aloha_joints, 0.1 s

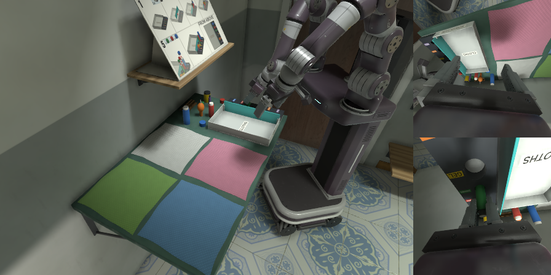R joints -29 4 52 103 -73 29 135, 406 -112 75, 40 -31 -86, 62 79 0, 21. L joints 12 12 10 109 30 47 -96, 440 189 216, 16 -34 -93, 90 45 0, 94. Torso joints 663. Base. Camera 794 890 704, -13 -76 -64, -98 18 -1
[0.215, 0.211, 0.168, 1.911, 0.519, 0.826, -1.674, 1.00, -0.514, 0.064, 0.899, 1.795, -1.277, 0.506, 2.360, 0.22, 0.663, 0.000, 0.000, 0.000]

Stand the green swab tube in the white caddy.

[0.214, 0.213, 0.168, 1.910, 0.519, 0.826, -1.674, 1.00, -0.514, 0.065, 0.898, 1.794, -1.276, 0.506, 2.359, 0.18, 0.663, 0.000, 0.000, 0.000]
